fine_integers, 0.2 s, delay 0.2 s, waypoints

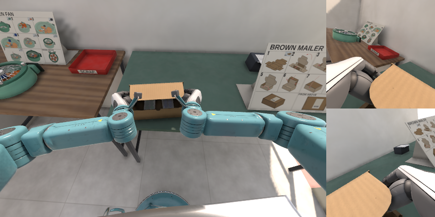R 541 -122 110, 74 38 -55, 46 -89 0, 4, tips 16 38 124, 24 60 128, 4 54 125. L 547 92 112, 72 -42 -55, -51 -86 -1, 4, tips 15 -38 123, 23 -60 127, 4 -54 124. Base. Camera 165 -7 513, 60 -6 -80, -9 -100 0
54088,-12179,10986,-25136,-6151,-13541,391,1606,3783,12404,2351,5963,12775,445,5384,12544,54657,9191,11153,24733,-6793,13424,393,1534,-3794,12325,2270,-5967,12665,360,-5405,12435,0,0,0

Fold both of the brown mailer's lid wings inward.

54125,-12491,10760,-25067,-6390,-13293,1329,1501,3168,12345,2358,6746,12668,444,6124,12464,54771,9436,10858,24691,-7010,13177,1346,1535,-3152,12371,2222,-6661,12619,361,-6195,12472,4,5,-1
